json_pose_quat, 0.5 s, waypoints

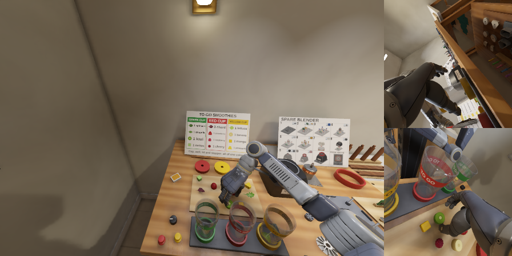R 468 -132 72, -1 0 -100, -58 82 0, 52, tips 15 14 125, 24 80 125, 6 80 126, -10 40 66, -21 39 59. L 280 -256 66, 98 1 -18, -1 100 0, 96, tips 15 12 123, 21 -106 124, 4 -106 125, -13 -107 122, -27 -102 104. Base. Camera 123 7 614, 86 8 -50, 9 -100 0
{"right": {"position": [0.468, -0.132, 0.072], "rotation": [0.004, 0.302, -0.953, 0.001], "gripper": 0.052, "thumb": [0.015, 0.014, 0.125], "index": [0.024, 0.080, 0.125], "middle": [0.006, 0.080, 0.126], "ring": [-0.010, 0.040, 0.066], "little": [-0.021, 0.039, 0.059]}, "left": {"position": [0.280, -0.256, 0.066], "rotation": [0.642, -0.003, 0.767, 0.004], "gripper": 0.096, "thumb": [0.015, 0.012, 0.123], "index": [0.021, -0.106, 0.124], "middle": [0.004, -0.106, 0.125], "ring": [-0.013, -0.107, 0.122], "little": [-0.027, -0.102, 0.104]}, "base": [0.000, 0.000, 0.000]}

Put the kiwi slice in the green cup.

{"right": {"position": [0.471, -0.132, 0.029], "rotation": [0.003, 0.301, -0.954, 0.001], "gripper": 0.025, "thumb": [0.015, 0.028, 0.125], "index": [0.024, 0.068, 0.125], "middle": [0.006, 0.068, 0.126]}, "left": {"position": [0.281, -0.257, 0.066], "little": [-0.028, -0.104, 0.102]}}
